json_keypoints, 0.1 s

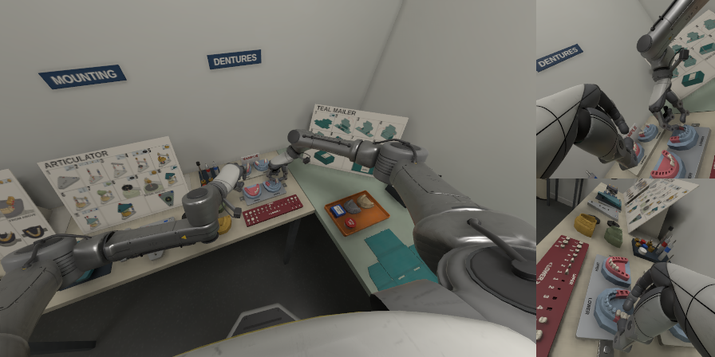R 669 -180 882, -13 4 -99, 19 98 2, 5, tips 17 35 122, 19 66 124, 7 47 79, -10 44 71. L 575 -19 1024, 45 -26 -86, -74 44 -52, 0, tips 18 -39 122, 19 -63 124, 7 -47 80, -11 -43 71. Base. Head -12 48. Camera 134 -17 1526, 65 -14 -75, -21 -98 0
{"right": {"points": [685.5, -184.9, 1000.5, 667.0, -192.0, 881.5, 671.7, -167.4, 882.0], "thumb": [17.1, 35.2, 122.5], "index": [18.8, 66.2, 123.9], "middle": [7.0, 46.8, 79.2], "ring": [-10.4, 43.7, 71.0]}, "left": {"points": [520.9, 12.0, 1126.1, 567.3, -15.1, 1018.4, 582.0, -23.8, 1028.7], "thumb": [17.8, -39.1, 122.4], "index": [18.9, -62.7, 123.8], "middle": [6.9, -47.0, 80.3], "ring": [-10.9, -43.5, 71.5]}, "base": [0.0, 0.0, 0.000], "head": [-0.216, 0.843]}

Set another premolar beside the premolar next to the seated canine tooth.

{"right": {"points": [678.6, -188.1, 1013.2, 660.4, -193.4, 894.1, 667.4, -169.7, 894.5], "thumb": [17.5, 35.5, 122.5], "index": [18.9, 65.9, 123.9], "middle": [7.0, 46.8, 80.0], "ring": [-10.4, 43.7, 71.2]}, "left": {"points": [521.0, 12.2, 1126.1, 567.4, -14.9, 1018.3, 582.1, -23.6, 1028.6], "thumb": [17.4, -38.8, 122.9], "index": [18.3, -62.4, 124.0], "middle": [6.8, -47.0, 80.3], "ring": [-10.6, -43.5, 72.1]}}
